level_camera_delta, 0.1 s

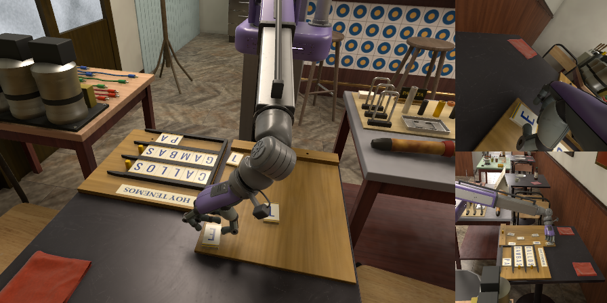R -20 515 435, 0 100 0, -100 0 10, 21, tips 17 20 105, 17 77 105, 7 36 86, -8 31 78, -18 32 70. Base. Camera 545, 2 57 82, 100 -3 0

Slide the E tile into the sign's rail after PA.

R501503501500500500499t500500500i500500500m500500499r500500500l500500500 B500500500
